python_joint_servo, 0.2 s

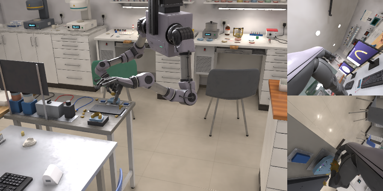R joints -14 43 99 83 -99 146, 275 -344 59, 22 85 -47, -83 -9 -55, 19, tips 15 23 108, 23 68 109, 5 45 66, -12 41 59, -27 39 54. L joints 0 18 125 0 -35 0, 559 338 376, 80 19 -57, -60 25 -76, 96, tips 15 12 123, 26 -105 124, 5 -106 125, -16 -106 122, -40 -102 103. Torso joints 718. Base. Camera 989 1619 958, -41 -82 -40, -89 46 -3
right.servo_j([-0.244, 0.746, 1.721, 1.453, -1.733, 2.556])
right.gripper.move(0.019)
right.move_thumb(0.015, 0.023, 0.108)
right.move_index(0.023, 0.068, 0.109)
right.move_middle(0.005, 0.045, 0.066)
right.move_ring(-0.012, 0.041, 0.059)
right.move_little(-0.027, 0.039, 0.054)
left.servo_j([0.000, 0.311, 2.183, 0.000, -0.613, -0.007])
left.gripper.move(0.096)
left.move_thumb(0.015, 0.012, 0.123)
left.move_index(0.026, -0.105, 0.124)
left.move_middle(0.005, -0.106, 0.125)
left.move_ring(-0.016, -0.106, 0.122)
left.move_little(-0.040, -0.102, 0.103)
torso.move(0.718)
base.move(0.000, 0.000, 0.000)

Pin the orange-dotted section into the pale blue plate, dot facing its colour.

right.servo_j([-0.228, 0.759, 1.631, 1.604, -1.735, 2.582])
right.gripper.move(0.003)
right.move_thumb(0.016, 0.025, 0.108)
right.move_index(0.023, 0.066, 0.109)
right.move_ring(-0.011, 0.041, 0.060)
right.move_little(-0.027, 0.038, 0.054)
left.servo_j([0.000, 0.312, 2.183, 0.000, -0.613, -0.006])
